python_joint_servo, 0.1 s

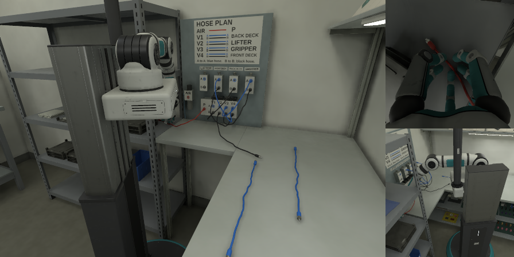R joints -85 81 62 -98 -21 -109, 40 762 15, -30 54 -78, 38 -69 -62, 34, tips 0 -23 147, 22 -7 146, 15 21 148, -12 22 147, -22 -7 146. Torso joints 895. Base. Camera 224 -713 530, 1 93 -37, 100 -1 -2
arm.servo_j([-1.481, 1.419, 1.088, -1.715, -0.364, -1.901])
arm.gripper.move(0.034)
arm.move_thumb(0.000, -0.023, 0.147)
arm.move_index(0.022, -0.007, 0.146)
arm.move_middle(0.015, 0.021, 0.148)
arm.move_ring(-0.012, 0.022, 0.147)
arm.move_little(-0.022, -0.007, 0.146)
torso.move(0.895)
base.move(0.000, 0.000, 0.000)

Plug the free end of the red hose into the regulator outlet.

arm.servo_j([-1.482, 1.483, 0.955, -1.872, -0.410, -1.755])
arm.gripper.move(0.036)
arm.move_thumb(0.000, -0.023, 0.146)
arm.move_index(0.023, -0.007, 0.146)
arm.move_middle(0.017, 0.023, 0.149)
arm.move_ring(-0.013, 0.023, 0.148)
arm.move_little(-0.023, -0.007, 0.146)
